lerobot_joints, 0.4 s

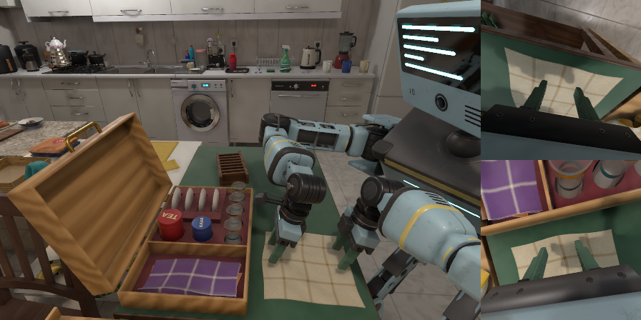R joints 134 38 -98 114 78 -90 -72, 528 -182 839, 27 -17 -95, -54 -84 -1, 53. L joints 132 5 -93 116 -102 81 -100, 386 -80 840, 24 -17 -95, 54 84 -1, 53. Torso joints 286. Base. Camera 849 241 1386, -42 -78 -46, -88 48 -1
{"right_j1.pos": 133.8, "right_j2.pos": 38.2, "right_j3.pos": -98.4, "right_j4.pos": 113.5, "right_j5.pos": 77.6, "right_j6.pos": -90.1, "right_j7.pos": -72.0, "right_grip.pos": 48, "left_j1.pos": 131.6, "left_j2.pos": 5.2, "left_j3.pos": -92.5, "left_j4.pos": 116.2, "left_j5.pos": -101.6, "left_j6.pos": 81.2, "left_j7.pos": -100.2, "left_grip.pos": 48, "t1.pos": 286.4, "forward.pos": 0.0, "left.pos": 0.0, "turn_left.pos": 0.0}

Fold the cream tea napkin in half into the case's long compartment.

{"right_j1.pos": 131.7, "right_j2.pos": 38.1, "right_j3.pos": -99.4, "right_j4.pos": 113.2, "right_j5.pos": 75.2, "right_j6.pos": -88.6, "right_j7.pos": -71.7, "right_grip.pos": 48, "left_j1.pos": 129.7, "left_j2.pos": 4.6, "left_j3.pos": -94.6, "left_j4.pos": 115.8, "left_j5.pos": -104.3, "left_j6.pos": 80.1, "left_j7.pos": -99.7, "left_grip.pos": 48, "t1.pos": 286.4, "forward.pos": 0.2, "left.pos": -0.2, "turn_left.pos": 0.0}
